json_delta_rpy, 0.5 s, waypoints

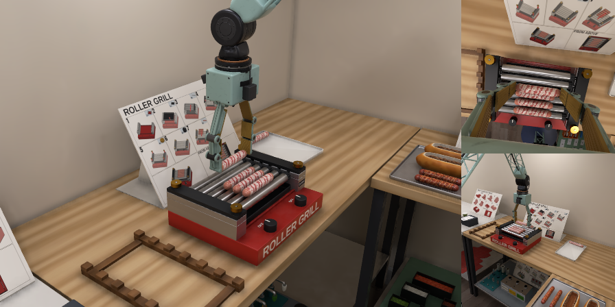R 850 146 166, 1 -1 -100, 0 -100 1, 123. Base. Camera 195 1043 688, 54 -73 -42, -80 -60 1

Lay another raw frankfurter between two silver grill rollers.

{"arm": {"position": {"x": -0.9, "y": 4.3, "z": -15.5}, "rotation": {"roll": 0.9, "pitch": 0.4, "yaw": 0.1}, "grip": 0.68}, "base": {"forward": -0.3, "left": 0.0, "turn_left": 0.0}}
